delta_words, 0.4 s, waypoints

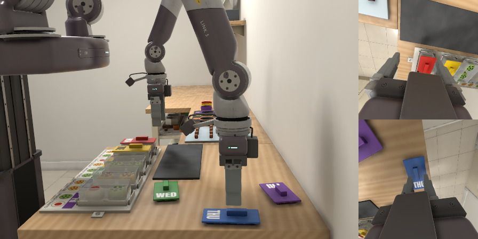R 93 276 664, -1 100 0, -14 0 -99, 28. L -77 218 1190, 1 100 0, -9 0 -100, 94. Base. Camera 330, -1 18 98, 100 4 0

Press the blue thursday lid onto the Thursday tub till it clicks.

R near 2 tipaway 0 L right 0 open 1 B500500500
